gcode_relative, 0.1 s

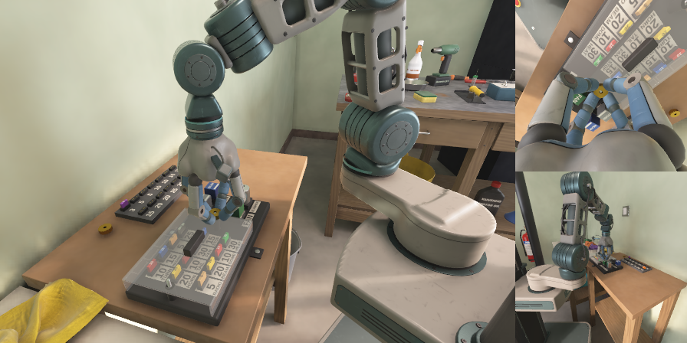R 375 261 66, 0 0 -100, 91 42 0, 18, tips 0 -19 156, 18 0 157, 0 18 157, -19 0 157. Base. Camera 19 482 387, 63 -60 -50, -69 -72 -2

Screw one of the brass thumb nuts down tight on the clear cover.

G91 G1 X0.0 Y0.0 Z0.0 A0.1 B0.5 C-11.7 S2.8
